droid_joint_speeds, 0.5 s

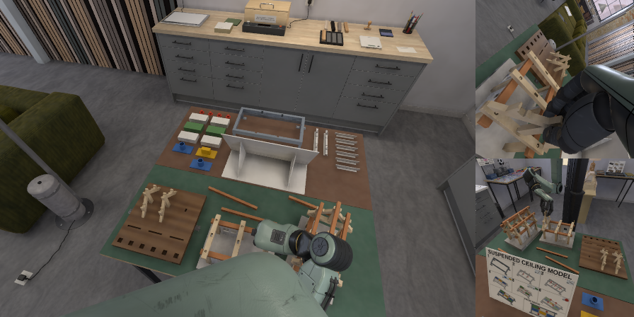R joints -38 -9 131 47 -107 -93, 233 306 212, 18 33 -93, -81 58 5, 7, tips 19 41 149, 31 66 150, 8 68 149, -13 51 68. Torso joints 841. Base. Head 72 50. Camera 54 73 948, 20 61 -76, 95 -31 0

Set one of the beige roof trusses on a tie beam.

[-0.01, -0.02, -0.06, -0.02, 0.06, -0.05, 1.00, 0.002, 0.000, 0.000, -0.001, -0.002, -0.002, 0.001, 0.000, 0.002, 0.000, 0.000, 0.000, 0.000, 0.000, 0.000, 0.000, 0.00, 0.00]
